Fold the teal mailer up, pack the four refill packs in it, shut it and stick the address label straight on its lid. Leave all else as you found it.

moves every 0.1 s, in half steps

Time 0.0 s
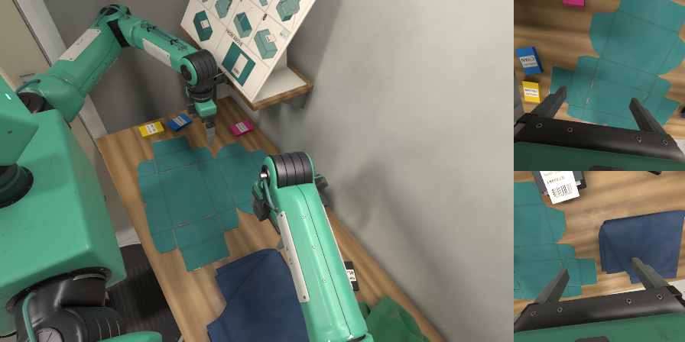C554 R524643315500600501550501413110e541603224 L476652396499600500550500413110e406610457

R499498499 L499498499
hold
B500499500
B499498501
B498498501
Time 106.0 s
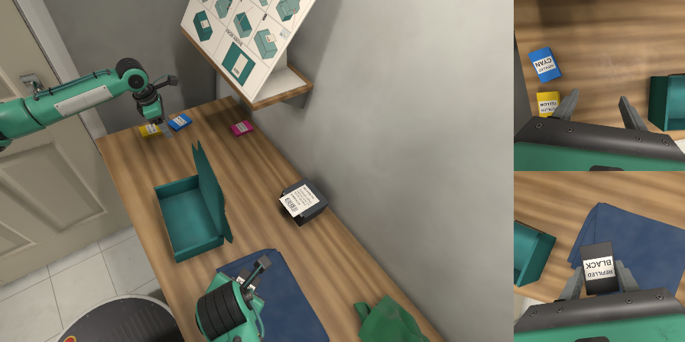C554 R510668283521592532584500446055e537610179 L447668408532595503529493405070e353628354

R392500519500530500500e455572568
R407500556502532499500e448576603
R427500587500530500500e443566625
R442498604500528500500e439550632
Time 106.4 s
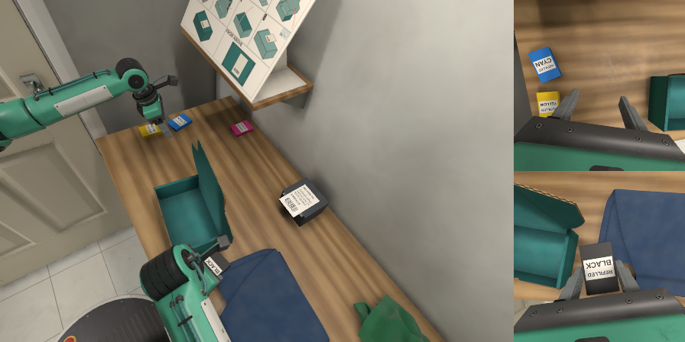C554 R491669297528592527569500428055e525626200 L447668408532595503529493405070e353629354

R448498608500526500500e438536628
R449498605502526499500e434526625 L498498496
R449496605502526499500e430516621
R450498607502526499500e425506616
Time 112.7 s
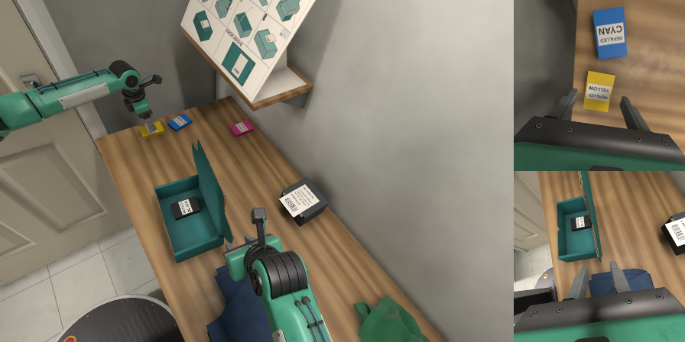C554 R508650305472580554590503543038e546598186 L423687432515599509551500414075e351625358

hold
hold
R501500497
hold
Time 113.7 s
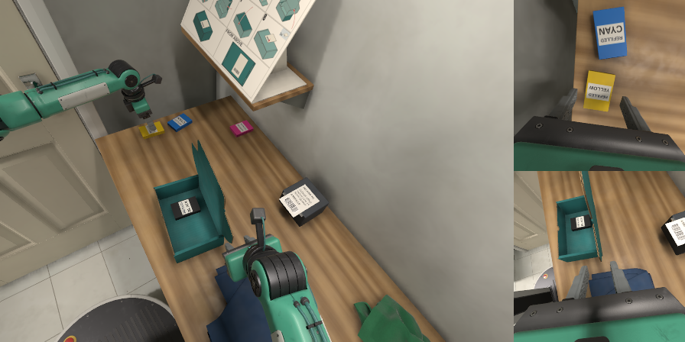C554 R507650305473580554590503543038e546598186 L423687432515598509551500414075e351625358

L496544495
L498552496500498500500
L497546499
L498528496
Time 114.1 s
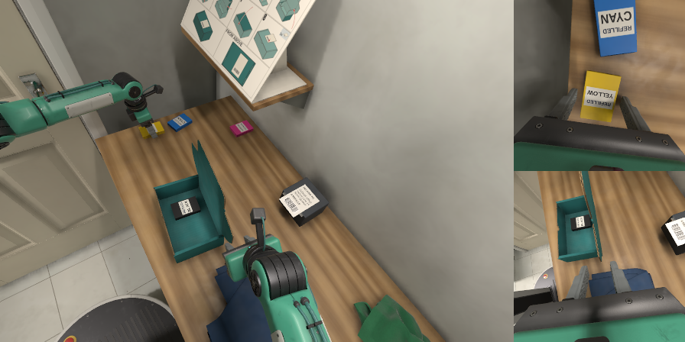C554 R507650305473580554590503543038e546598186 L422699432515599508552500415075e354627357

hold
hold
L499496498500500500496
hold
hold
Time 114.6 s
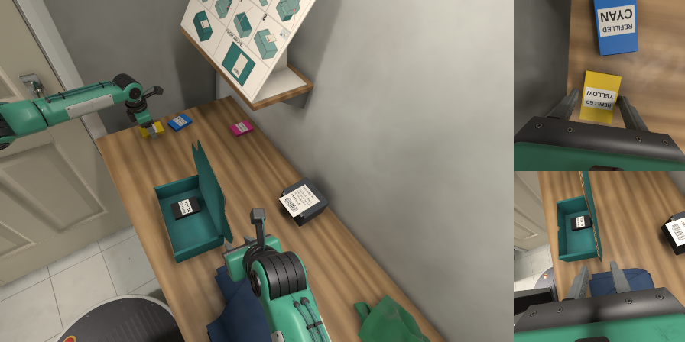C554 R507650305473580554590503543038e546598186 L422699432515599509552500415071e354627356

L499498498502500499496
hold
L499498498500500500496
hold
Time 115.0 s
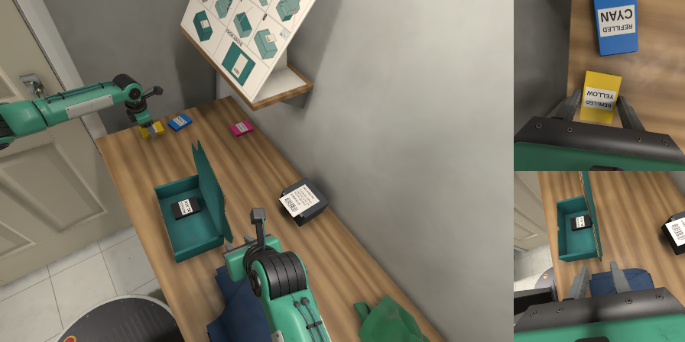C554 R507650305473580554590503543038e546598186 L422699432515598509552500415063e354627356

L501498497500500500496
hold
L499496498500500500496
hold
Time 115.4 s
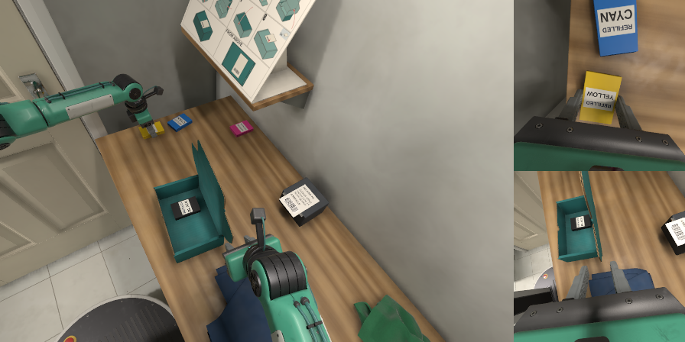C554 R507650305473580554590503543038e546598186 L422699432515599509552500415056e354627356

L499496498500500500496
hold
L499498498500500500496
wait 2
L506448486500500500506
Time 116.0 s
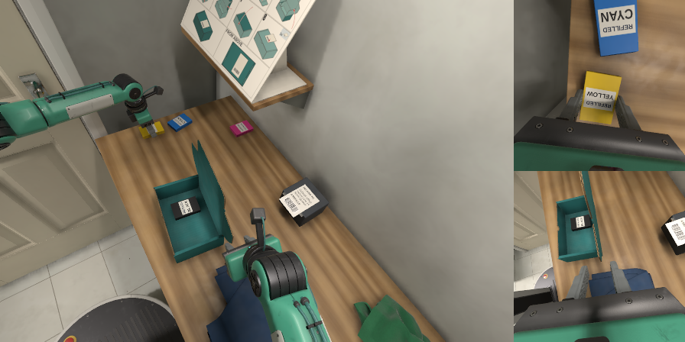C554 R507650305473580554590503543038e546598186 L422698431515599508552499415055e355627356

L516400472
L523390451
L535404430500502500500
L545426414500504500500
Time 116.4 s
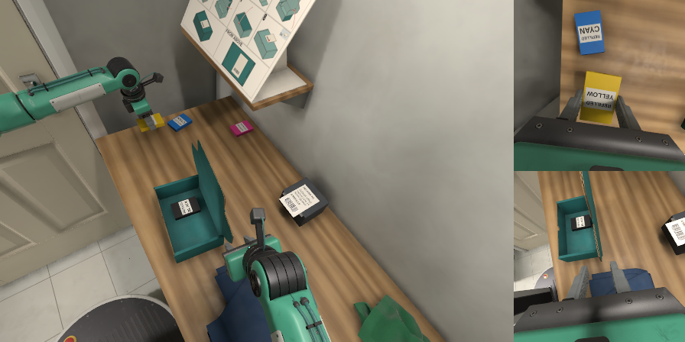C554 R507650305473580554590502543038e546598186 L428676420515598509551500414055e348625356

L551446404
L556470395500504500500
L558486390500504500500e523532469
L558496390499504498500
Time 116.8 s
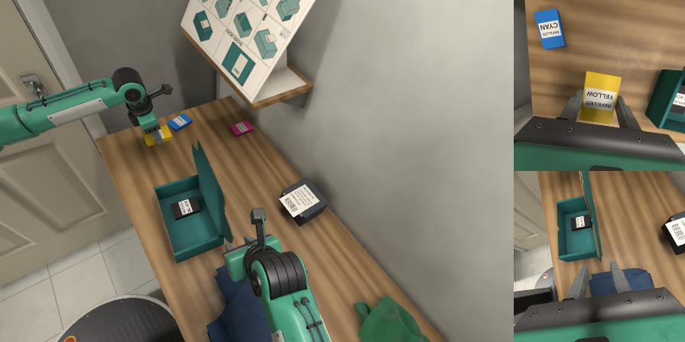C554 R507650305472580554590503543038e546598186 L441670397515598509549500413055e349630351

L556498391499504498500
L556500391498504501500
L556500391498504501500
L556498391500504500500
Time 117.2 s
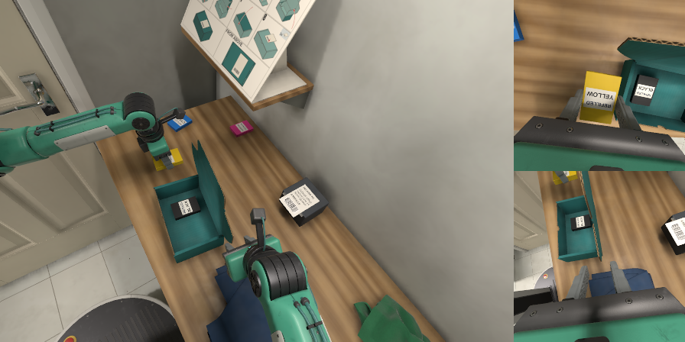C554 R507650305472580554590503543038e546598186 L453670373515599508546500411055e356637344

L556498391500504500500
L556500391499504498500
L556502391499504498500
L555506393
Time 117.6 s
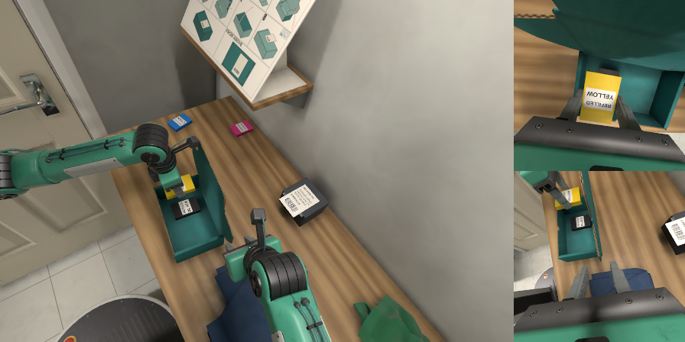C554 R508650305472580554590503543038e546598186 L466671349515598508544500410055e366643335

L555514393500502500500
L554528396
L548534406
L527520442
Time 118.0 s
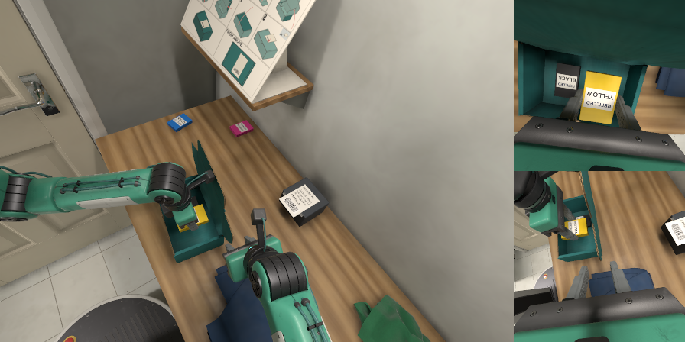C554 R508650305472580554590503543038e546598186 L477677328515599508543501410055e377648324

L506506479
L497500499
hold
hold
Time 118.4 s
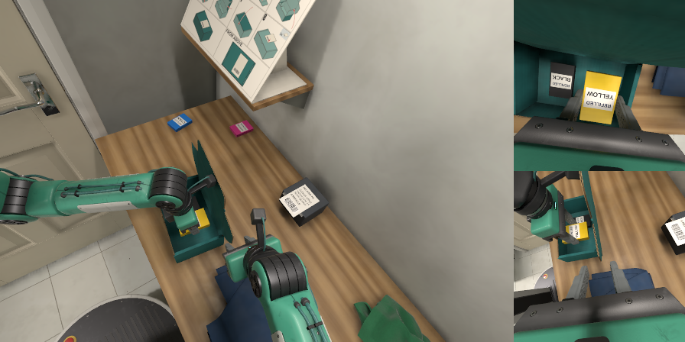C554 R508650305472580554590503543038e546598186 L477677327515599508543500410055e378648323

hold
L496498500
L495498503
hold
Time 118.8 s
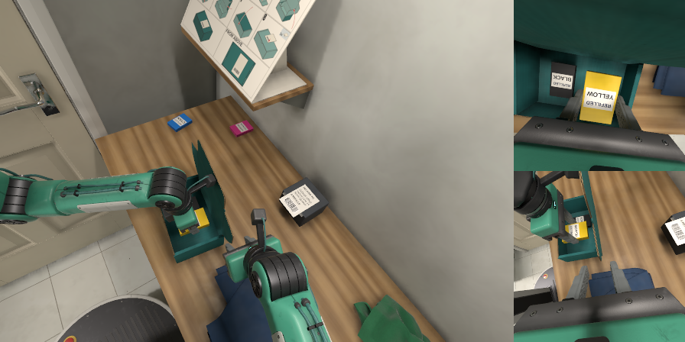C554 R508650305472580554590503543038e546598186 L477677327515599508543500410055e378648323

hold
hold
L496532500
L494566501
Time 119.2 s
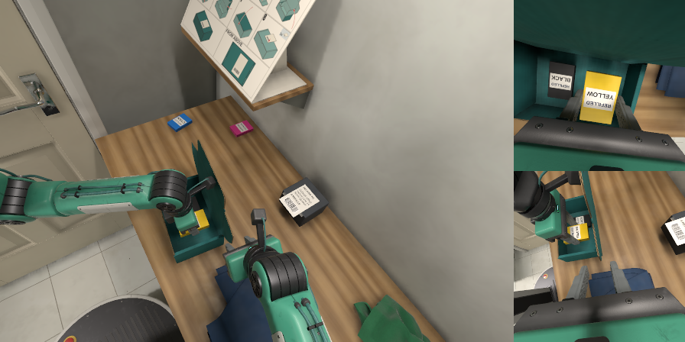C554 R508650305472580554590503543038e546598186 L477682327515599508543500410055e377648323

L494580501
L496574500
L497554499
L499532498500502500517
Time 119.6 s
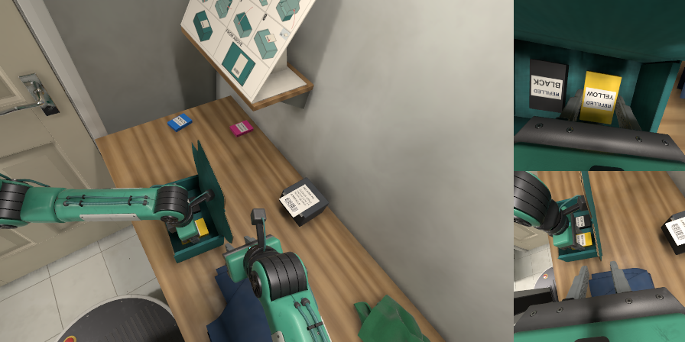C554 R508650305472580554590503543038e546598186 L476696328515599508543500410055e374649320

L499514498
hold
hold
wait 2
L497440499
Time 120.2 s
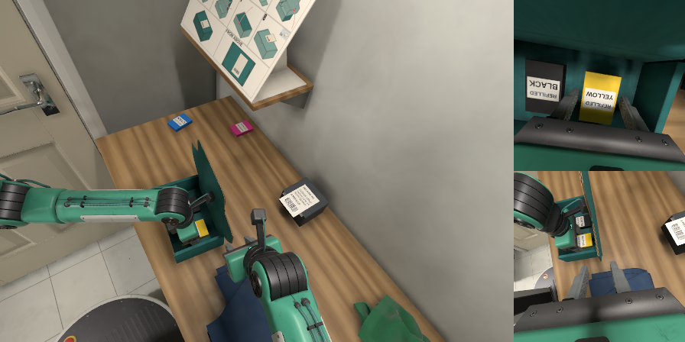C554 R508650305472580554590503543038e546598186 L476696327515599507543500409072e374649320

L495384503499498498503
L483378528
L468404558
L453438592502498499500
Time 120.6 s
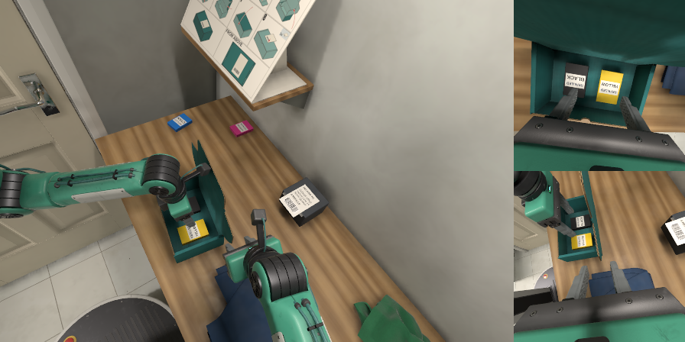C554 R508650305472580554590503543038e546598186 L472673336516598507543500410075e374647326

L444466614504494498500
L439484621503490496500
L438492624504486494500
L438496624505484493500
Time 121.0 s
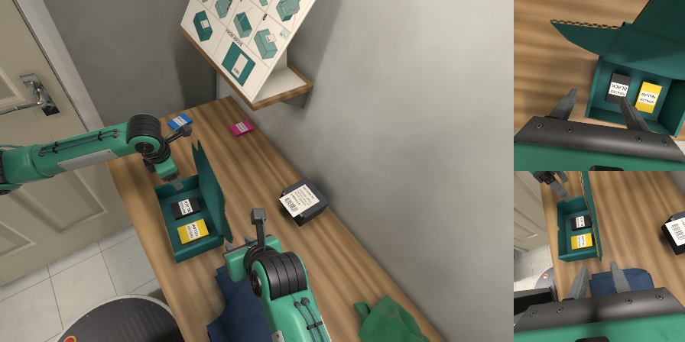C554 R508650305472580554590503543038e546598186 L459670364519598511551500414075e361642337

L441498620507484492500
L441498622508484494500
L442498624508484494500
L455496627505484493500
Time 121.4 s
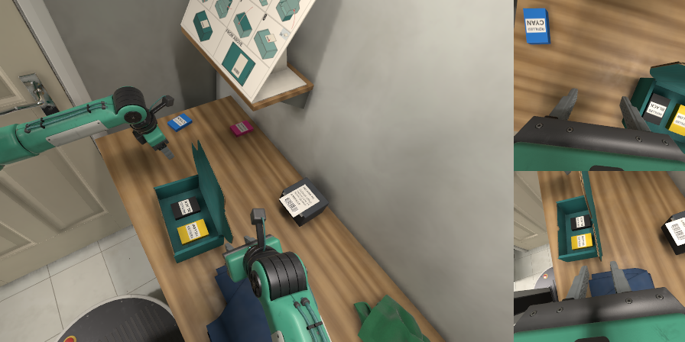C554 R507650305472580554590503543038e546598186 L446670391522596518561501421075e351636343

L467498629505484493500
L485498634507484492500
L500504633507484492500
L507522628506486495500
